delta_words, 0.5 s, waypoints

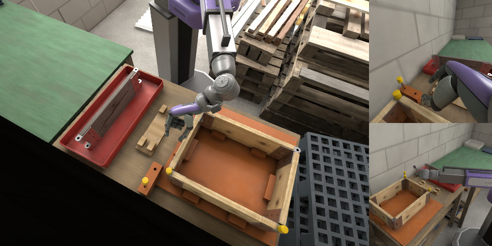R -17 571 253, -25 73 -63, -95 -6 31, 15, tips 15 23 122, 15 72 123, 6 36 87, -9 31 78, -18 32 70. Base. Camera 745, 3 88 47, 100 -3 0

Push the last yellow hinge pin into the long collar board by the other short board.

R left 80 down 22 near 113 tipnear 1 ccw 4 tipleft 4 close 1t500500500i500500500m500500500r500500499l500500501 B500500500
